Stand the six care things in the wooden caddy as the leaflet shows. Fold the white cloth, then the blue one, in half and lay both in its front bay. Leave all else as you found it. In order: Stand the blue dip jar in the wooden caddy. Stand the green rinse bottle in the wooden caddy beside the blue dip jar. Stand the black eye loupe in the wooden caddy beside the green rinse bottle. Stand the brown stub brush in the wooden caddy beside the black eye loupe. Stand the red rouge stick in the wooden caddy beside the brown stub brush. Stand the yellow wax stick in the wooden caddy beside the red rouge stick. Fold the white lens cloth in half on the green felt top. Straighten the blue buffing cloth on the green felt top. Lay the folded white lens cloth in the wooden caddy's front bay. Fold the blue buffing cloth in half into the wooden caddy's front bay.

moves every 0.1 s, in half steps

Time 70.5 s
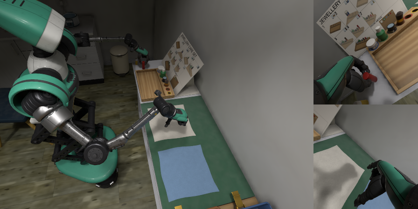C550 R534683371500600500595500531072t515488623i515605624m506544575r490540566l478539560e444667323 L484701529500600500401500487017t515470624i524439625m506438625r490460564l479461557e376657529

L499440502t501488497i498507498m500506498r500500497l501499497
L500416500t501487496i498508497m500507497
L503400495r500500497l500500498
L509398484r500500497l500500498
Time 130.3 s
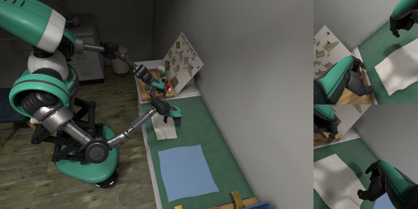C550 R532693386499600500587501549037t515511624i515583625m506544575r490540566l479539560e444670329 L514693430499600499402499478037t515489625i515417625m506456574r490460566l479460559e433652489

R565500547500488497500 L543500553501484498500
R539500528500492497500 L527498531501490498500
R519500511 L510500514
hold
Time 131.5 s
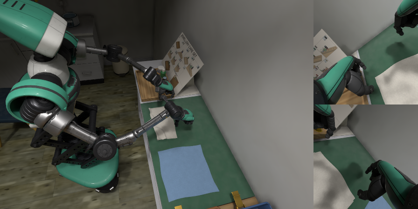C550 R545693374500600499587500550037t515511624i515583625m506544575r490540566l479539560e452666323 L526693421500600499403500476037t515489625i515417625m506456574r490460566l479460560e443651475

B515438461
B516435459
B516436459
B515440461
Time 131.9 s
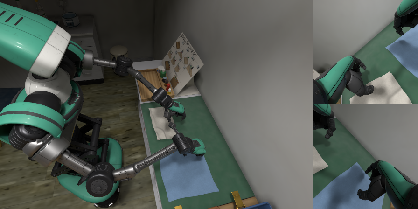C550 R551693330500600500592500540037t515511624i515583625m506544575r490540566l479539560e453666290 L538693379500600500401500487037t515489625i515417625m506456574r490460566l479460560e461651443

B513447466
B511457472
B508470480
B504484489
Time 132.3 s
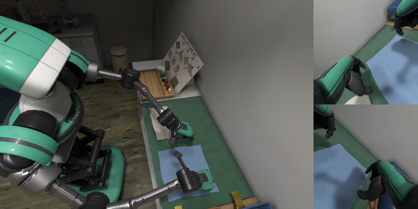C550 R553693298500600501595500533037t515511624i515583625m506544575r490540566l479539560e451666267 L543693347500600501400500495037t515489625i515417625m506456574r490460566l479460560e471651419

hold
hold
hold
hold
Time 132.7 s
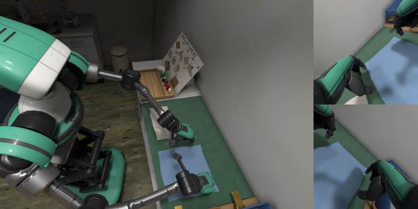C550 R552693297500600500595500532037t515511624i515583625m506544575r490540566l479539560e451666266 L543693347500600500400500495037t515489625i515417625m506456574r490460566l479460560e472651417

hold
hold
hold
R494516501 L497518500
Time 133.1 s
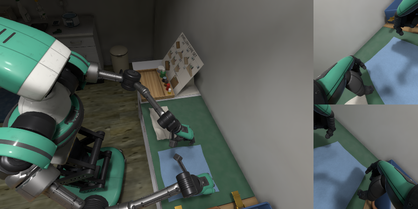C550 R552693296500600500595500532037t515511624i515583625m506544575r490540566l479539560e451666266 L543693346500600500400500495037t515489625i515417625m506456574r490460566l479460560e472651417

R491538499 L497540498499500502500
R486556495 L495560497
R486560495 L496562495499500502500
R490556497 L495560497
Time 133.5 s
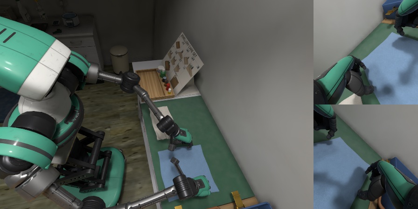C550 R550702296500600500595500532037t515511624i515583625m506544575r490540566l479539560e448670265 L542703346499600500400499496037t515489625i515417625m506456574r490460566l479460560e470655416

R493548500 L497552498
R494538501499500502500 L497542500500500500500
R497530500 L498532499
R500518500 L500516500
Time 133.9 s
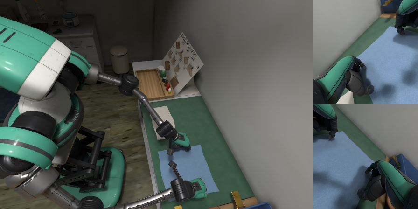C550 R549711296499600499595501532037t515511624i515582625m506544575r490540566l479539560e446673266 L541712346498600500400498496037t515489625i515417625m506456574r490460566l479460560e469659415

L500506500
hold
hold
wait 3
R498498499 L501498498
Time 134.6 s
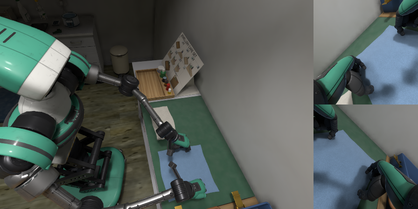C550 R549712296499600499595501532037t515511624i515582625m506544575r490540566l479539560e446673266 L542713345498600500400498496037t515489625i515417625m506456574r490460566l479460560e468659415

hold
hold
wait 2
R500502500 L499502502
R500506500 L500506500
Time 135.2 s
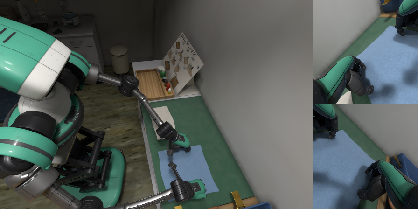C550 R549712296499600499595501532037t515511624i515582625m506544575r490540566l479539560e446673266 L542713345499600500400498496037t515489625i515417625m506456574r490460566l479460560e468659414

R500508500 L500508500
R500508500 L498508499
R500510500t500502500i501496500m500500499
Rt500507500i501492500m500500497r500500498l500500498 L500510500i501500500
